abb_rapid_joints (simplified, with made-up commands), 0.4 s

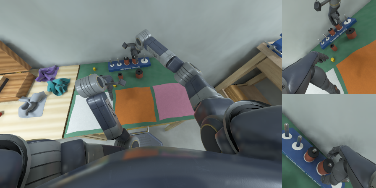R joints 8 70 -60 46 44 -60 22, 706 -49 889, -1 3 -100, 98 22 -1, 62, tips 15 8 125, 24 85 126, 6 85 125, -10 40 66, -21 40 59. L joints -75 34 65 127 -32 -98 -14, 411 118 925, 0 0 -100, -100 0 0, 96, tips 15 12 123, 21 -106 124, 4 -106 125, -13 -107 122, -28 -104 102. Torso joints 551. Base. Head -8 61. Camera 99 -10 1394, 48 -7 -87, -14 -99 0
T_ROB_R: MoveAbsJ [7.6,69.6,-59.9,46.3,43.6,-60.3,21.7], v10, fine, tool0;
T_ROB_R: g_MoveTo 62.2;
T_ROB_R: Set_thumb [14.9,8.1,124.6];
T_ROB_R: Set_index [24.1,85.2,125.6];
T_ROB_R: Set_middle [5.9,85.3,125.3];
T_ROB_R: Set_ring [-9.9,40.0,65.9];
T_ROB_R: Set_little [-21.2,39.5,59.3];
T_ROB_L: MoveAbsJ [-75.3,33.7,65.3,127.0,-32.4,-97.7,-14.0], v10, fine, tool0;
T_ROB_L: g_MoveTo 96.0;
T_ROB_L: Set_thumb [15.0,12.0,123.1];
T_ROB_L: Set_index [21.1,-105.7,124.2];
T_ROB_L: Set_middle [4.0,-106.2,125.3];
T_ROB_L: Set_ring [-12.6,-106.9,121.5];
T_ROB_L: Set_little [-28.2,-104.4,102.2];
Set_torso [551.1];
Set_base [0.0,0.0,0.0];
Set_head [-8.2,60.7];

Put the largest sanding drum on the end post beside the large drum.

T_ROB_R: MoveAbsJ [8.1,71.6,-61.2,47.4,45.4,-61.8,22.6], v30, fine, tool0;
T_ROB_R: g_MoveTo 75.9;
T_ROB_R: Set_thumb [14.9,1.1,124.6];
T_ROB_R: Set_index [24.1,92.2,125.6];
T_ROB_R: Set_middle [5.9,92.3,125.3];
T_ROB_R: Set_ring [-10.0,40.1,65.7];
T_ROB_R: Set_little [-21.3,39.6,58.6];
T_ROB_L: MoveAbsJ [-75.2,33.9,65.1,127.0,-32.6,-97.8,-14.1], v10, fine, tool0;
Set_torso [550.2];
Set_base [-0.2,0.1,0.0];
